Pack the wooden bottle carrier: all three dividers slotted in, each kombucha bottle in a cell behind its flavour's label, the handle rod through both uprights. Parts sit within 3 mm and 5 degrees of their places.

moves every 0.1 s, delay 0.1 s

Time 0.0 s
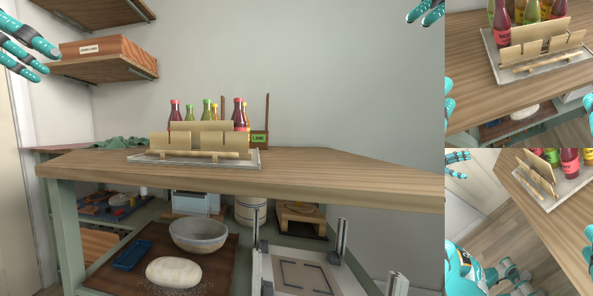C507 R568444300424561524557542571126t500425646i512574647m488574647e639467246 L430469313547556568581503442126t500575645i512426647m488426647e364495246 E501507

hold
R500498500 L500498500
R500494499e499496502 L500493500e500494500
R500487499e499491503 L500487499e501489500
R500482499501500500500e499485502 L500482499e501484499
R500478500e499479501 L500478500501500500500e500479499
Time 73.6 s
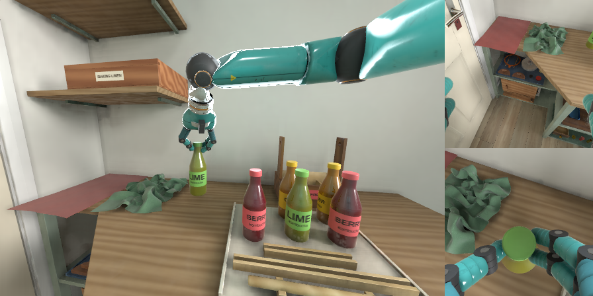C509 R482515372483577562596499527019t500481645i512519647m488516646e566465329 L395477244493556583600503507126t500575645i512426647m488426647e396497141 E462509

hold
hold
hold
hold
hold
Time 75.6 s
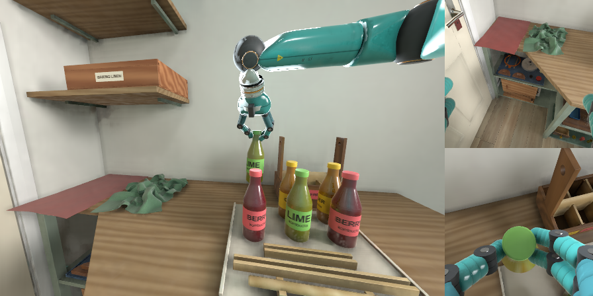C509 R535505375526579555590501456019t500481645i512519647m488516646e591457322 L395477244492555583600503507126t500575645i512426647m488426647e395497142 E461509

R544489504499518500500
R544489503499518500500
R543489503500518501500
R543490504500518501500
R544490505500518500500
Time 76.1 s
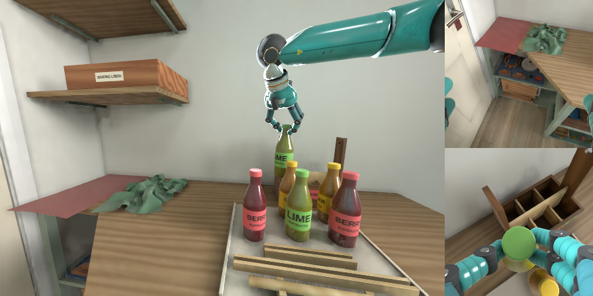C509 R559499377542580543570501429019t500481645i512519647m488516646e600454317 L395477244492555583600503507126t500575645i512426647m488426647e395497142 E461509

R544491507499518500500
R543492510500518500500
R541494513500518500500e503496497
R540496517500518500500
R539498521500518500500
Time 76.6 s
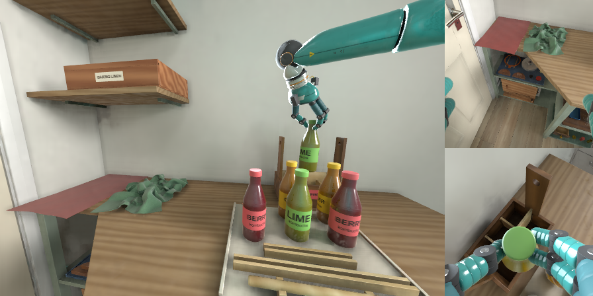C509 R583496383553581525542501409019t500482645i512519647m488516646e603453314 L395477244492555583600503507126t500575645i512426647m488426647e395497142 E461509

R538501525500518500500
R537502529501517500500
R533503530501515499500
R525502525501512499500
R516501517501508499500
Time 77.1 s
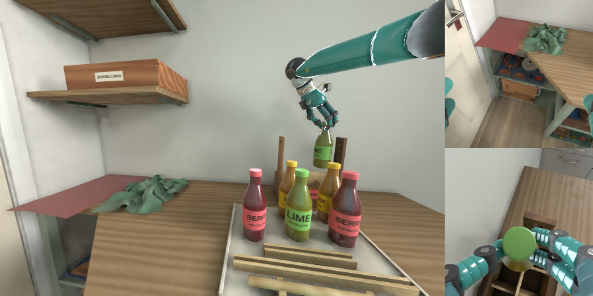C509 R603498397558581507511501401019t500482645i512519647m488516646e592458321 L395477244492556583600503507126t500575645i512426647m488426647e395497141 E461509

R508499508501504499500i500478490m500487495
hold
hold
hold
hold
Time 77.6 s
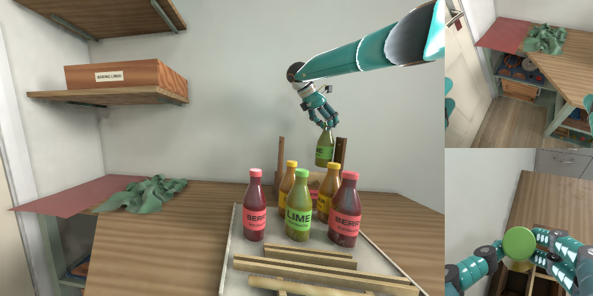C509 R604498399559581506509501400019t500481645i512519647m488516646e589459323 L395477244492555583600503507126t500575645i512426647m488426647e395497142 E461509

hold
hold
hold
hold
R498504499499500500500
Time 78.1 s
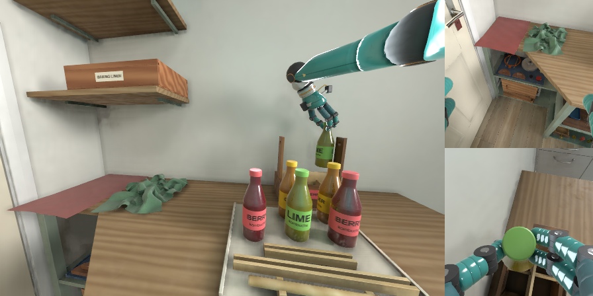C509 R604499399559581506509501400019t500481645i512519647m488516646e589459323 L395477244492555583600503507126t500575645i512426647m488426647e395497142 E461509

R497510498498500500500
R498515499
R499517500
R499522500
R499526499
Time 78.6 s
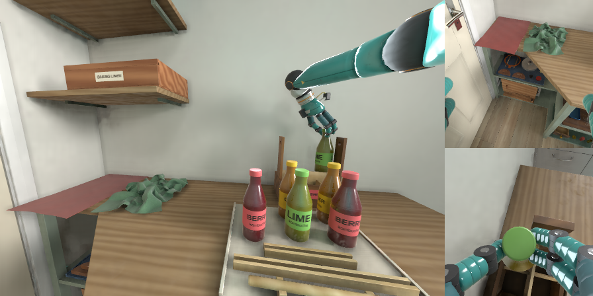C509 R604508398559581505509499400019t500481645i512519647m488516646e589462324 L395477244492555583600503507126t500575645i512426647m488426647e395497142 E461509

R499530499
R500532500500500501500
R500529500
R500522500
R499515499
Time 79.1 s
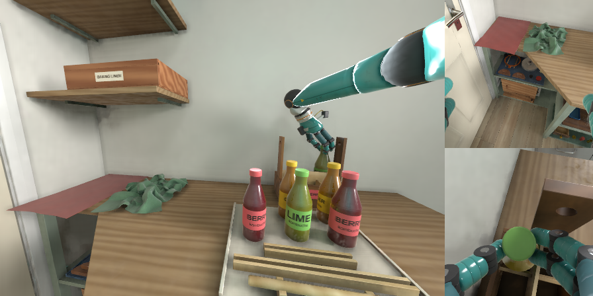C509 R604524398558581505509499400019t500481645i512519647m488516646e590469324 L395477244492555583600503507126t500575645i512426647m488426647e395497142 E461509

R499511499
R500506499
hold
hold
hold
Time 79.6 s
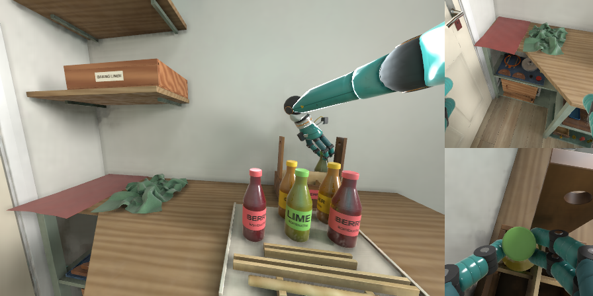C509 R604527398558581505509499400019t500481645i512519647m488516646e590470324 L395477244492555583600503507126t500575645i512426647m488426647e395497142 E461509

R499498500
hold
hold
R500499501
R500500501
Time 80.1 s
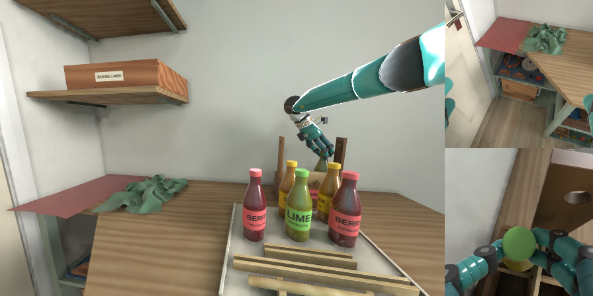C509 R604527399558581505509499400019t500481645i512519647m488516646e589470324 L395477244492555583600503507126t500575645i512426647m488426647e395497142 E461509

R500501501
R500502500
hold
hold
R500500500t500517493i500483493m500491497
Rt500506498i500494498m500497499
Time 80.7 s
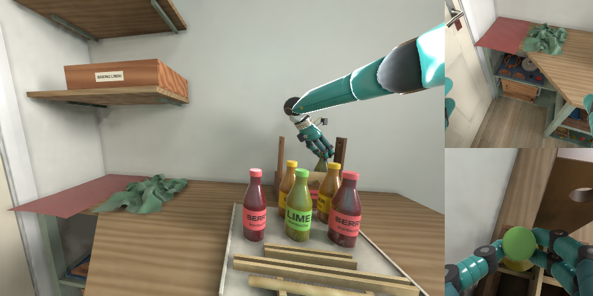C509 R604528399558581505509499400019t500481645i512519647m488516646e589471325 L395477244492555583600503507126t500575645i512426647m488426647e395497142 E461509

Rt500499500i500501500m500501500
Rt500498500i500502500m500502500
Rt500497500i500503500m500503500
Rt500497500i500504500m500504500
Rt500491500i500508500m500510500
Rt500491500
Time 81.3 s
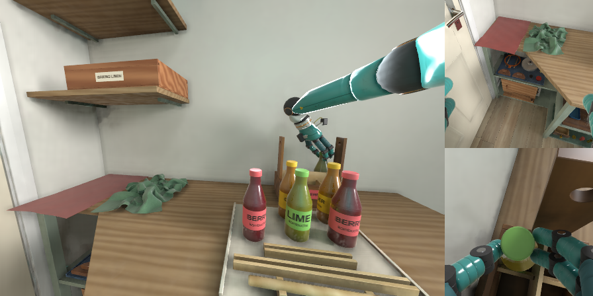C509 R604528399558581505509499400028t500477645i512523647m488520646e589471325 L395477244492555583600503507126t500575645i512426647m488426647e395497142 E461509

Rt500494500m500507500
hold
hold
hold
R500488500500499501500m500501500
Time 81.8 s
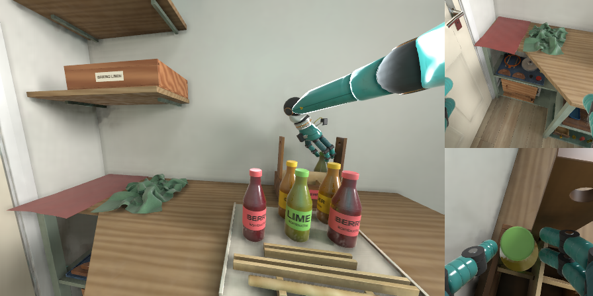C509 R604528399558581505510499400042t500470645i512529647m488528646e589471325 L395477244492555583600503507126t500575645i512426647m488426647e395497142 E461509

R499477499500498500500
R493471494500495500500
R486472487500492500500
R476477479500488499500
R468484472500485499500
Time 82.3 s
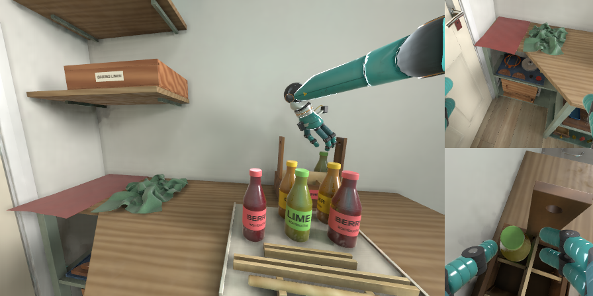C509 R596514392557581514525500403043t500470645i512529647m488529646e597462320 L395477244492555583600503507126t500575645i512426647m488426647e395497142 E461509

R464488470500484499500
R463489471500484500500
R462491474500484500500
R461492478500484500500
R460495482500484499500e495495502
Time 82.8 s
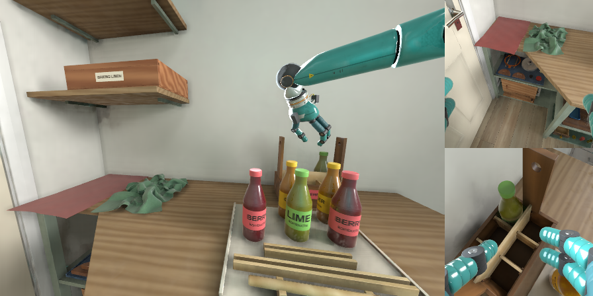C509 R577509380552580531551500414043t500470645i512529647m488529646e604457315 L395477244492555583600503507126t500575645i512426647m488426647e395497142 E461509

R459497486500484499500
R459499492500484500500
R461502497500486500500
R469503500500489500500
R478503502500492500500
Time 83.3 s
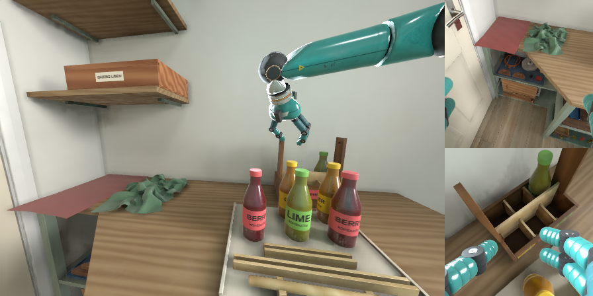C509 R556509376543579544572500431043t500470645i512529647m488529646e598457319 L395477244492556583600503507126t500575645i512426647m488426647e395497142 E461509

R489501502
R497500501500499500500
hold
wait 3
B496497500
B490491500
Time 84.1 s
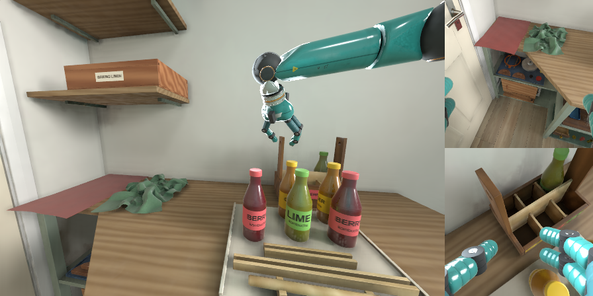C509 R553509377541579546574500433043t500470645i512529647m488529646e597458319 L395477244492555583600503507126t500575645i512426647m488426647e396497142 E461509

B484485500
B478479501
B472474501
B468470501
B465468500
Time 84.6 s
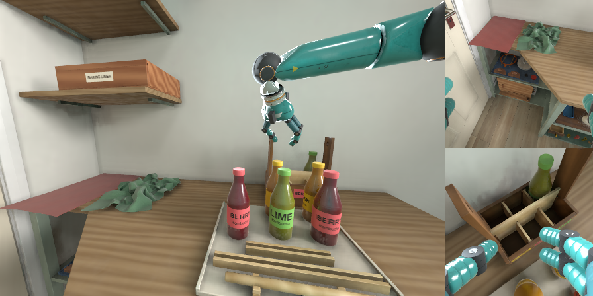C509 R553509377542579546574500433043t500470645i512529647m488529646e600458319 L395477244492555583600503507126t500575645i512426647m488426647e398497141 E462509

B463466501
B462465501
B462465501
B464467500
B467470500
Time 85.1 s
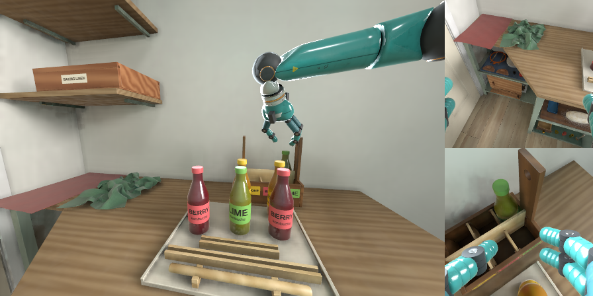C509 R553509377541579546574500433043t500470645i512529647m488529646e599458319 L395477244492555583600503507126t500575645i512426647m488426647e398497141 E461509

B471474501
B476478501
B482483501
B488489500
B495495500
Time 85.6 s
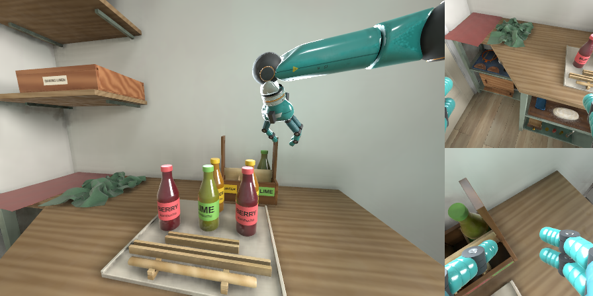C509 R553509377541579546574500433043t500470645i512529647m488529646e597458319 L395477244492555583600503507126t500575645i512426647m488426647e395497142 E461509

hold
hold
hold
hold
hold
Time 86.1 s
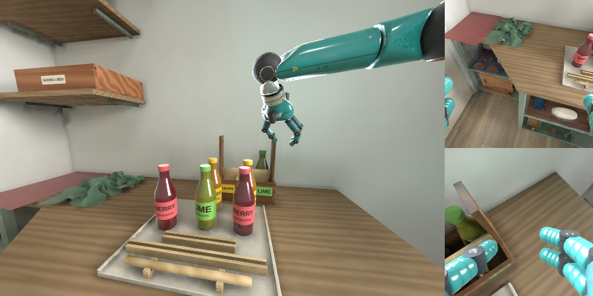C509 R553509377541579546574500433043t500470645i512529647m488529646e597458319 L395477244492555583600503507126t500575645i512426647m488426647e396497142 E461509

hold
hold
R491501496500496500500
R481502491500491500500
R471502486501487499500
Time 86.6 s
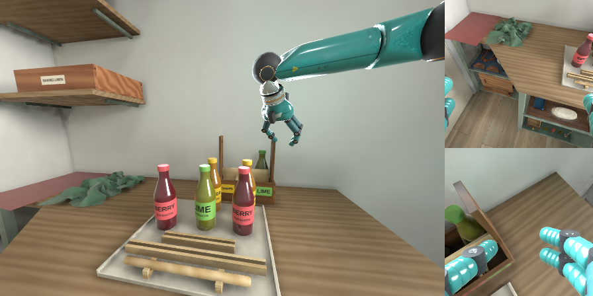C509 R551510376539579547577500436043t500470645i512529647m488529646e596458320 L395477244492555583600503507126t500575645i512426647m488426647e395497142 E461509

R465503483501485499500
R462503482501484500500
R462503483501484500500
R464503483501484500500
R467504484501485500500
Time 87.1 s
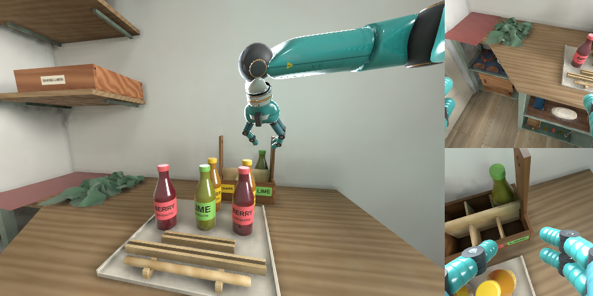C509 R531511367525577559592500461043t500470645i512529647m488529646e589460323 L395477244492555583600503507126t500575645i512426647m488426647e395497142 E461509

R474503488501488500500
R482502492500492500500
R491501496500496500500
hold
hold
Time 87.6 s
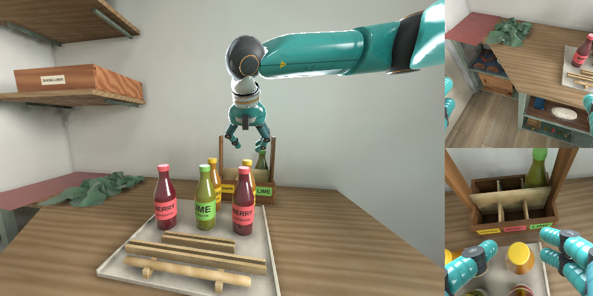C509 R520512362515576563597500476043t500470645i512529647m488529646e586462325 L395477244492555583600503507126t500575645i512426647m488426647e395497142 E461509

hold
hold
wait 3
R500511500t500496500i500504499m500504500
R500522500
R500527499t500497500e498508502
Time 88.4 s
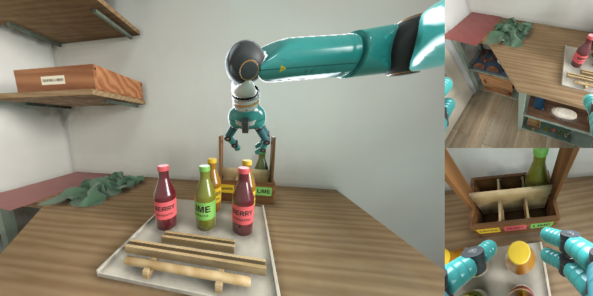C509 R521517362516577562597500476047t500467645i512531646m488531646e585464325 L395477244492555583600503507126t500575645i512426647m488426647e395497142 E461509

R500526499i500502500
R500523499
R500518500
R500510500
hold
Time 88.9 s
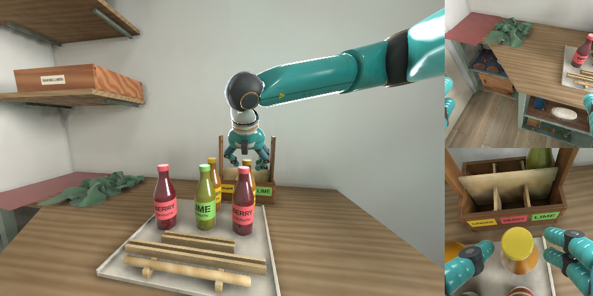C509 R521527362516576563597500476050t500466645i512533646m488533646e584468326 L395477244492555583600503507126t500575645i512426647m488426647e395497142 E461509

R500500500
hold
Rt500504500i500496500m500496500
Rt500512500i500488500m500489500
Rt500512500m500489500
Rt500512500i500488500m500489500
Rt500511500i500488500m500489500
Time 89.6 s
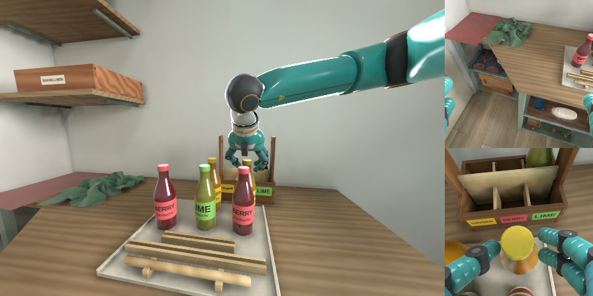C509 R521527362516576563597500476030t500477645i512523646m488523646e584468326 L395477244492555583600503507126t500575645i512426647m488426647e395497142 E461509

Rt500502499i500499500m500499500
Rt500508496i500495497m500497498
Rt500515493i500489495m500493496
R500498500499499500500t500519491i500486494m500489495
R500487500499497500500i500485494m500489496
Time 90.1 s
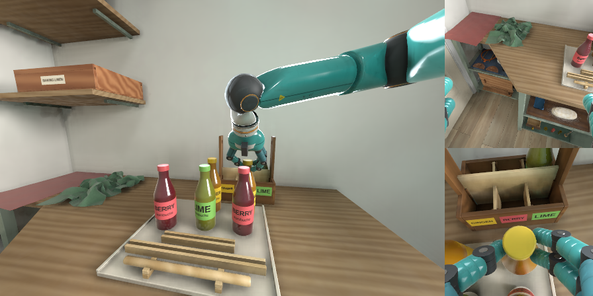C509 R521528362515577562597500476021t500481644i512521646m488518645e585468326 L395477244492555583600503507126t500575645i512426647m488426647e395497142 E461509

R500473501500495500500t500519492i500482494m500487496
R500463503500493501500t500520492i500481493m500486496
R500459505500491500500
R499459509500487500500
R498461515499485500500
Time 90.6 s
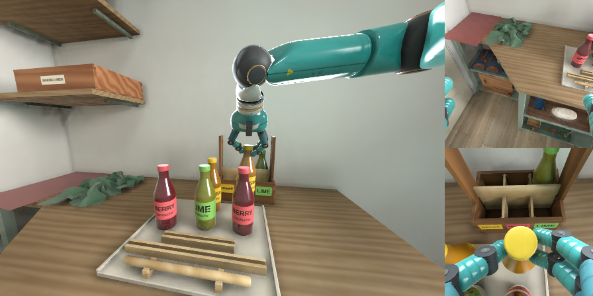C509 R520509365505577563600500492019t500482645i512521646m488517645e591459322 L395477244492555583600503507126t500575645i512426647m488426647e395497142 E461509

R497467521499483500500
R496473525499482500500
R497480528499482500500
R496485531500482500500
R496491533500482500500
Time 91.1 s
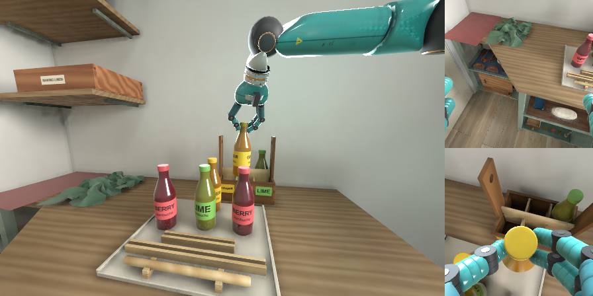C509 R518497377487579560598500521019t500482645i512521646m488517645e597455319 L395477244492555583600503507126t500575645i512426647m488426647e395497142 E461509

R496495534499482500500
R495499534500481500500e495502503
R494501535500481500500e489504506
R494502536500482500500e484508509
R495504536500482499500e479510511
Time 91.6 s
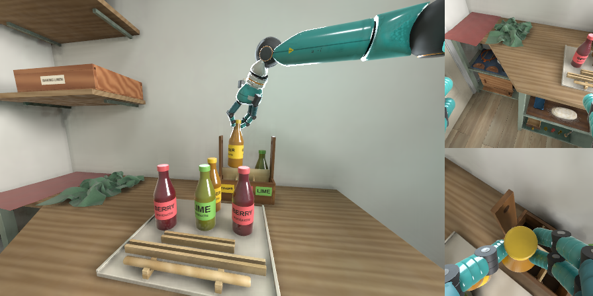C509 R515496396468579551585500553019t500482645i512521646m488517645e592458322 L395477244492555583600503507126t500575645i512426647m488426647e395497142 E461509

R495505536500482499500
R495502534500483500500
R496501526500487500500
R498501518501491499500
R499499509
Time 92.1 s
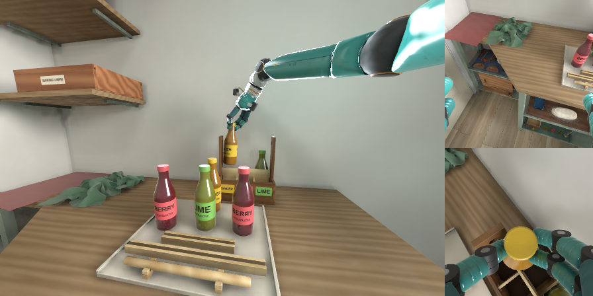C509 R512499414455580539565500576019t500482645i512521646m488516645e577463327 L395477244492556583600503507126t500575645i512426647m488426647e395497141 E461509

R500499502500499500500
R501499500500500500500
hold
hold
hold
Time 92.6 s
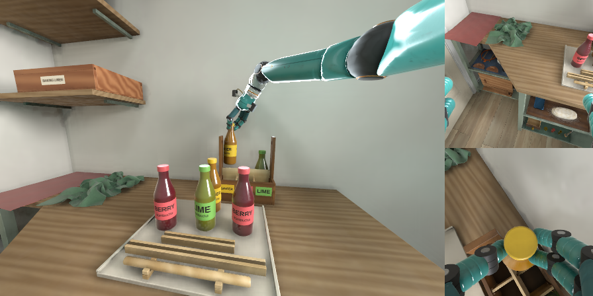C509 R512499415454580538564500577019t500482645i512521646m488516645e575464328 L395477244492555583600503507126t500575645i512426647m488426647e395497142 E461509

R500502497502500498500t500519491i500480492
R500506495503500497500
R500512496
R500516498
R500522499
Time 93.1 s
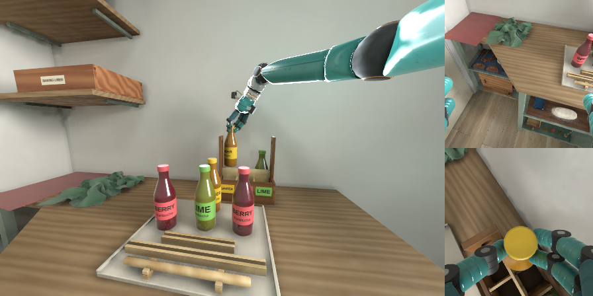C509 R512503413457581541564496577019t500482645i512521646m488516645e578465328 L395477244492555583600503507126t500575645i512426647m488426647e395497142 E461509

R500526500
R500531500
R499532499
R500529499
R500523500
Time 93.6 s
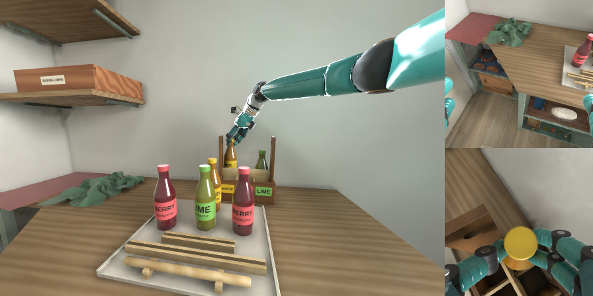C509 R512521413457581540564496577019t500482645i512521646m488516645e579472328 L395477244492556583600503507126t500575645i512426647m488426647e395497141 E461509

R501517500
R500512499
R500506499
hold
hold
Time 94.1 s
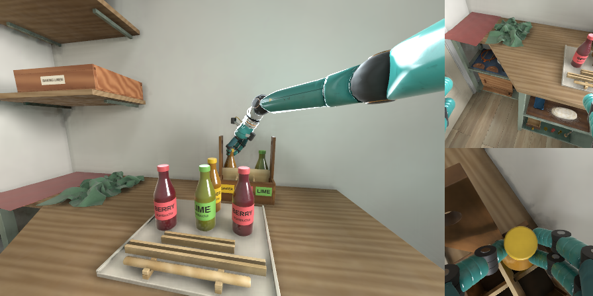C509 R512527413457581540564496577019t500482645i512521646m488516645e578475328 L395477244492555583600503507126t500575645i512426647m488426647e395497142 E461509

hold
hold
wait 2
R500497499
hold
hold
